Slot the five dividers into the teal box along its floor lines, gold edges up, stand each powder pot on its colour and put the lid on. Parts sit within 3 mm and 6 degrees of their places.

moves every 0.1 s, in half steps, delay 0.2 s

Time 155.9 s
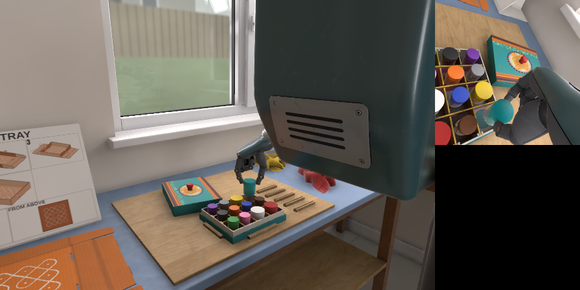C516 R521583446499600499401500514020t515522624i515570625m507544563r490542556l478541551e623511427

R498534498
R500522498
R500510496
hold
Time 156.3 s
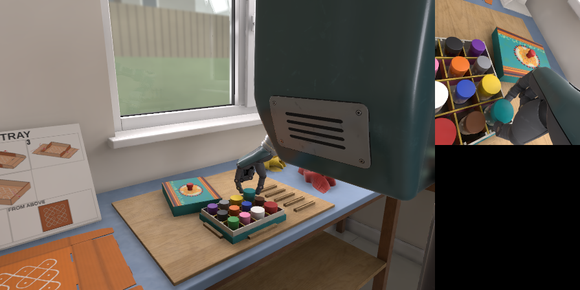C516 R521591446499600498401500514020t515522624i515570625m507544563r490542556l478541551e621515427

hold
hold
R498500498t500504499i500496499
Rt500499500i500499500
Ri500501500
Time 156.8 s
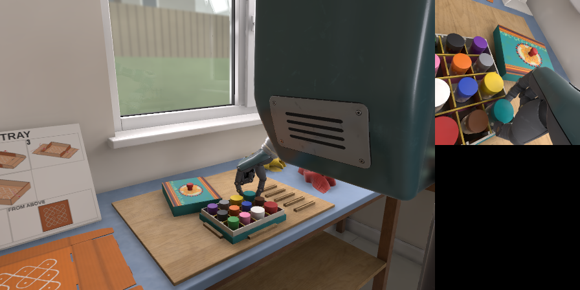C516 R521592446499600498401500514020t515522624i515570625m507544563r490542556l478541551e621516427

R500498498t500499500i500502500
Rt500498500i500502500
R500496498t500497500i500503500
R500486496t500496500i500505500m500499504r500500503l500499502
R498474498i500505500m500499506r500499504l501497503
R488462501500506500500m500500506r501497504l501498505
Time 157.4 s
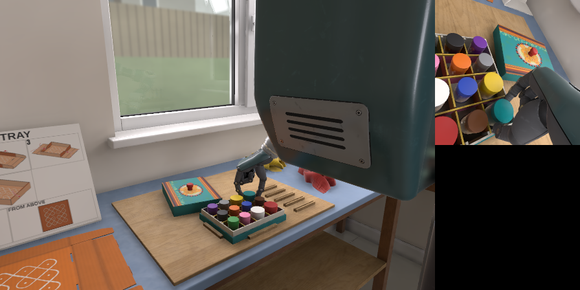C516 R521592446499600498401500514025t515519624i515573625m507544563r490542556l478541551e621516427

R476456503500516500500m500500506r500499505
R449470511500536500500m500500505r500500504l500500503
R426490518498556500500m500500504r500501503
R407500526498568500500r500500502l500500502e413564523
